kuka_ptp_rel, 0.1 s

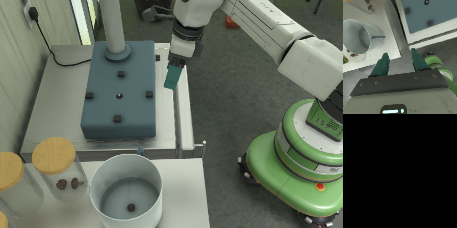R joints -16 106 79 124 85 88 -56, 711 -310 1203, 22 -12 -97, -80 -59 -11, 60. Torso joints 480. Camera 1132 72 1762, -46 -42 -78, -68 73 1

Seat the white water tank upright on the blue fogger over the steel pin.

PTP_REL {A1 -0.11, A2 -0.95, A3 2.74, A4 -1.30, A5 4.88, A6 -1.30, A7 -2.71}
GRIP(56.1)
